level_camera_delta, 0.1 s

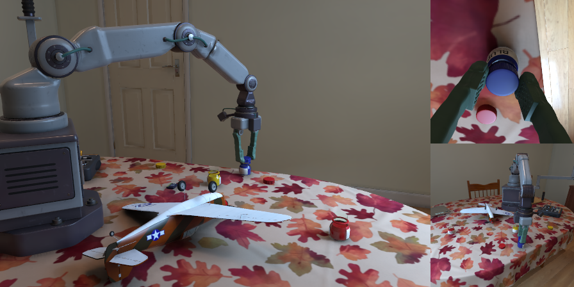R 90 296 1009, 0 100 -1, 75 0 66, 30. Camera 1115, 0 25 97, 100 0 0

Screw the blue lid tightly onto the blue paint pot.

R499515499501537499470
